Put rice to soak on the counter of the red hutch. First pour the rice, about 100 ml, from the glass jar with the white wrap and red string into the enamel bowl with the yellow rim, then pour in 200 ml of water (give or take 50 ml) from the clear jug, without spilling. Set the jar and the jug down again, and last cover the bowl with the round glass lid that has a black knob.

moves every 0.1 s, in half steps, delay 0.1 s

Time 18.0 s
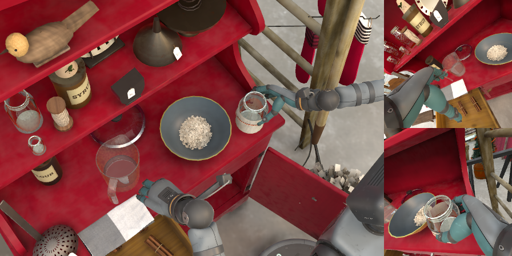C564 R556837432430561463458505590072t518505625i520593625m503592625r487590622l473584609e668802434 L494797347500600500572500430096t515512623i521394624m504394625r487393622l472396602e534767268

R503520499500500500500
R503508499
hold
hold
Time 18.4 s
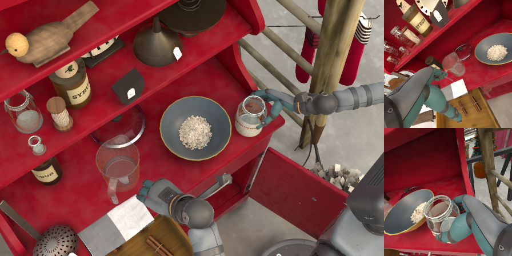C564 R557842432430561463458505590072t518505625i520593625m503591625r487590622l473584609e667804434 L494797347500600500572500430096t515512623i521394624m504394625r487393622l472396602e534767268

hold
hold
R501498498
R498498499
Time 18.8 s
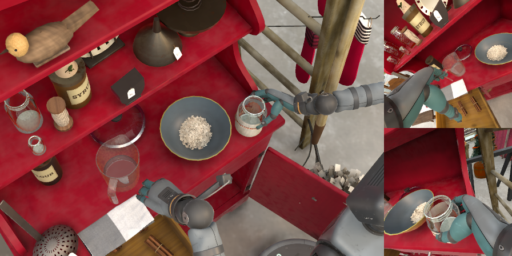C564 R556842432430561463458506590072t518505625i520593625m503591625r487590622l473584609e667804434 L494797347500600500572500430096t515512623i521394624m504394625r487393622l472396602e534767268

hold
hold
hold
Lt500501500i500498500
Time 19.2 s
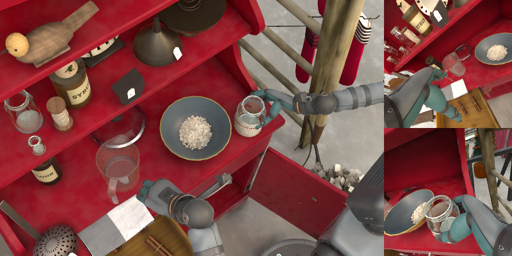C564 R556842432430561463458506590072t519505625i520593625m503591625r487590622l473584609e667804434 L494797347500600500572500430096t515512623i521394624m504394625r487393622l472396602e534767268

Rt500541493m501483498 Lt500507497i500492496m500495498r500498499
Lt498515492i500486492m500487492r500491495l500495497
Lt500520488i500480487m500484489r500488492l499491494
Lt501518487i500481485m500485488r500480486l498484486
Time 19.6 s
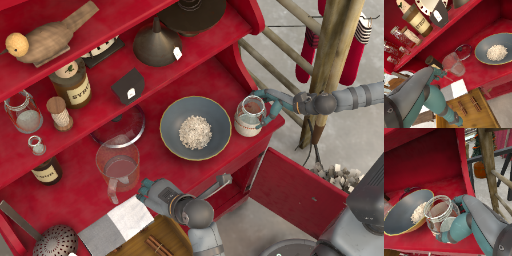C564 R556842432430561463458506590072t518505625i520593625m503591625r487590622l473584609e667804434 L494797347500600500572500430096t514522619i521387621m504386621r487388619l472393601e534767268

Lt501511490i500488490l498484484
Li500494493m500491493
Lr500496496
Lt500500499l499495495
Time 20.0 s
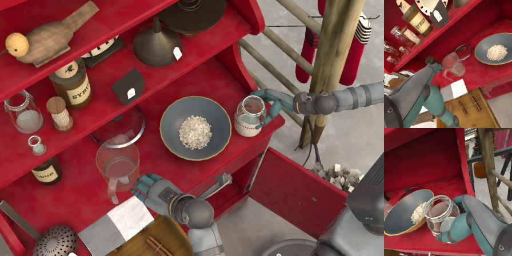C564 R556842432430561463458506590072t518505625i520593625m503591625r487590622l473584609e667804434 L494797347500600500572500430096t515536607i521371608m504372610r487371606l471379588e534767268

R501500498t499521499i500486501m501491500r500497500 L499500497504498502500t500495504i500505504m500505504r500506505l501503503
Rt501500500i500499500m500499500r500499500 L493502497507496503500i500505504m500505504r500505504
R503500499t500499500i500501500m500501500r500501500l500501500 L484506492515490505500t500496504i500504504m500505504r500505504l501503503
R503500499t500499500i500502500m500502500r500502500l500502500 L472510489525484507500t500497503i500504504m500504504r500503502l500501501
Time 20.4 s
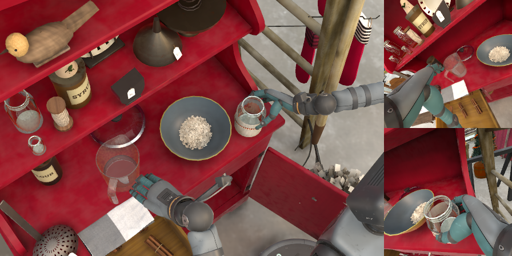C564 R556842432430561463458506590075t518503625i520593625m503592626r487590622l473584609e667804434 L493798347498600504573504432096t515532610i521375611m504374612r487375609l471381590e533768267

R503502499t500499500i500503500m500503500r500503500 L461514489535478510500i500503503m500503503
R501502498t500499500i500503500m500503500r500503500l500503500 L455518488543474511500t500498502i500501501m500499500
Rt499491500i500507500m500508500r500509500l500508498 L451520486545472512500t500496503i500504502m500502501
Rt498486499i500507500m500512500r501511500l500515494 L450522488544472514500t500499500i500501500m500501500
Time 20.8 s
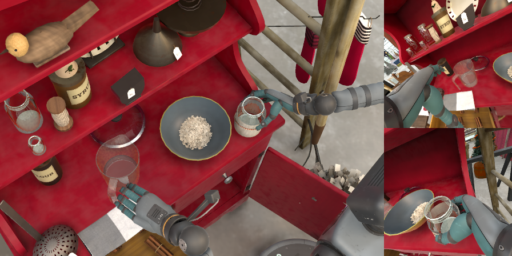C564 R556843432430561463458505590080t518501625i520597625m503595625r487593622l473588609e667805434 L483801345488594531583527450096t515529613i521377613m504376614r487377611l471381590e532784260

L450522488546472515500t500498501i500503502m500503501
R504498500i501504499r500507500l500509496 L452522489546470515500t500501499i500499499m500500501
R508494502t499498499i501502499r500504500 L455524492545468512500m500499500e514580504
R512490503m501500500l500502499 L462526500541468510500m500499500e511562510
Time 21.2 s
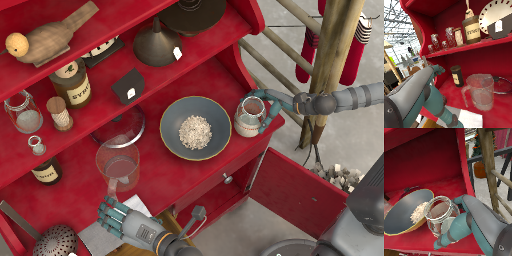C564 R556842432430561463458505590096t516488623i521605625m503607626r487605622l472603603e667804434 L471805344469576556586548483096t515528614i521380614m504378615r487377611l471381590e533810258

R516484508t499500500l500502499 L475528511538464509500i500499500e502560525
R524474511 L492528527536460503500e491564549
R531464514 L506530540533458500500e483576580
R537456515503498499500 L514530551531454499500
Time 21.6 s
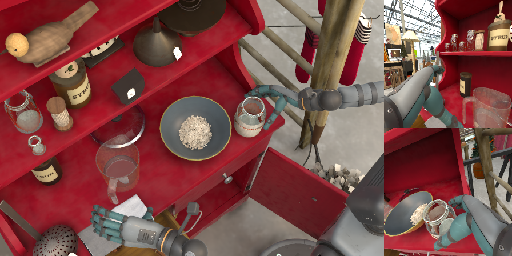C564 R560838434430561464458505590096t515488623i521606624m504607626r488607622l472604602e670802433 L466811348449557564583551522096t515529613i521378614m504377615r487377611l471381590e533825264

R538448509504498495500 L521532558530452496500
R533438500507496490500 L523532559529454494500
R527428484512492484500 L523534559529454494500
R523422469516488479500 L521536558529452494500
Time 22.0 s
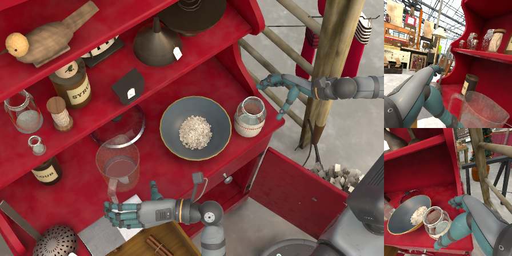C564 R567826436434566465456504590096t515488623i521606624m504607626r488607622l472605602e677798430 L469818361429545554570538560096t515529613i521378614m504377615r487377611l471381590e532843291

R518418460521486474500e479460508 L521534558529454496500e530514631
R515416454522484473500 L521534560529454496500e531496623
R515416454522484473500 L518534557529454494500
R515416454522486471500 L519532555529456494500
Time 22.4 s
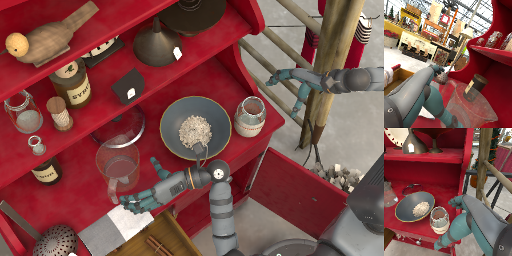C564 R572808428452583471447499585096t515488623i521606624m504607626r488607622l472605602e674790430 L472826374414538535544519588096t515529613i521378614m504377615r487377611l471381590e538847320

R515416454522486471500 L517528550525462494500
R513420453520486472500 L513524539520468494500
R510428459518488475500 L509516524514478498500e508462550
R510442465516490481500 L505508509
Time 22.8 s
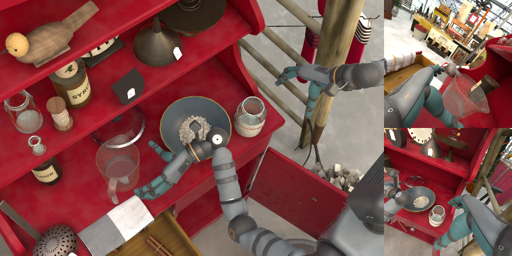C564 R576791419473595482438498579096t515488623i521606624m504607626r488607622l472605602e663777431 L475831384408536516518501598096t515529613i521378614m504377615r487377611l471381590e545840342

R507462475510494487500 L499502497501500498500
R504482486
hold
hold
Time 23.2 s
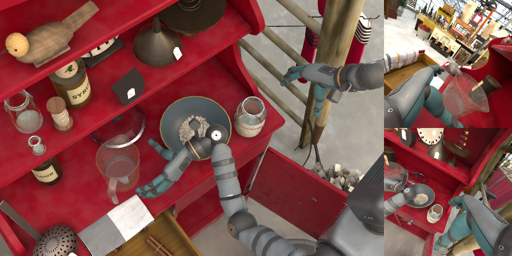C564 R578784415481597487435498576096t515488623i521606624m504607626r488607622l472605602e657769429 L475832384408537515516500599096t515529613i521378614m504377615r487377611l471381590e545838344

hold
hold
R499500497 L501498494
R497502497
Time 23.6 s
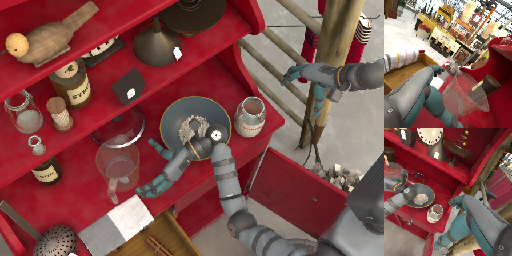C564 R578784415481597487435498576096t515488623i521606624m504607626r488607622l472605602e657769429 L475832384408537515517500599096t515529613i521378614m504377615r487377611l471381590e545838344

hold
hold
hold
L495502497t500495503i500506504m500506504r500504504l501503503
